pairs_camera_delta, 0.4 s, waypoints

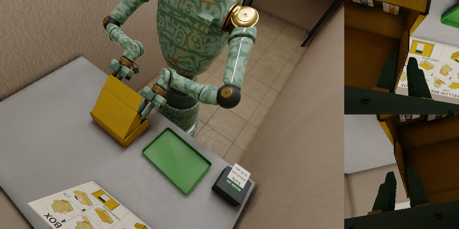R -296 -134 909, -56 83 8, 78 55 -29, 18. L -140 2 861, -57 82 2, 79 56 -26, 18. Base. Camera 876, 9 -54 -84

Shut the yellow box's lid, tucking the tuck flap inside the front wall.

R: position x=-20 y=-50 z=-5 rotation rx=+9.4 ry=-6.4 rz=-8.1 grip=+32 | L: position x=+15 y=+3 z=+41 rotation rx=-12.5 ry=-6.7 rz=+7.2 | base forward=+0 left=+0 turn_left=+0.0
